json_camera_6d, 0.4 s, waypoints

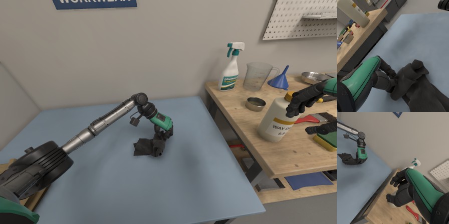R 299 19 285, -7 59 80, -35 -77 54, 30, tips 15 24 124, 21 69 125, 4 69 125, -13 70 122, -28 72 109. L -22 124 611, -2 77 63, -98 -13 13, 3, tips 14 -35 125, 19 -52 126, 4 -53 126, -13 -47 122, -28 -49 109. Base. Head 14 33. Camera 1316, -3 -77 -63
{"right": {"position": [0.299, 0.019, 0.285], "rotation": [-0.934, 0.246, -0.260, -0.352, -0.766, 0.538], "gripper": 0.030, "thumb": [0.015, 0.024, 0.124], "index": [0.021, 0.069, 0.125], "middle": [0.004, 0.069, 0.125], "ring": [-0.013, 0.070, 0.122], "little": [-0.028, 0.072, 0.109]}, "left": {"position": [-0.022, 0.124, 0.611], "rotation": [-0.185, 0.618, -0.764, -0.982, -0.133, 0.130], "gripper": 0.003, "thumb": [0.014, -0.035, 0.125], "index": [0.019, -0.052, 0.126], "middle": [0.004, -0.053, 0.126], "ring": [-0.013, -0.047, 0.122], "little": [-0.028, -0.049, 0.109]}, "base": [0.000, 0.000, 0.000], "head": [0.244, 0.574]}

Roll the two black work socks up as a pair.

{"right": {"position": [0.299, 0.019, 0.285], "rotation": [-0.934, 0.246, -0.260, -0.352, -0.766, 0.538], "gripper": 0.030, "thumb": [0.015, 0.024, 0.124], "index": [0.021, 0.069, 0.125], "middle": [0.004, 0.070, 0.125], "ring": [-0.013, 0.070, 0.122], "little": [-0.027, 0.073, 0.109]}, "left": {"position": [-0.019, 0.119, 0.607], "rotation": [-0.155, 0.624, -0.766, -0.983, -0.023, 0.180], "gripper": 0.000, "thumb": [0.017, -0.060, 0.115], "index": [0.019, -0.037, 0.120], "middle": [0.005, -0.046, 0.122], "ring": [-0.012, -0.047, 0.122], "little": [-0.028, -0.049, 0.109]}, "base": [0.000, 0.000, 0.000], "head": [0.244, 0.574]}
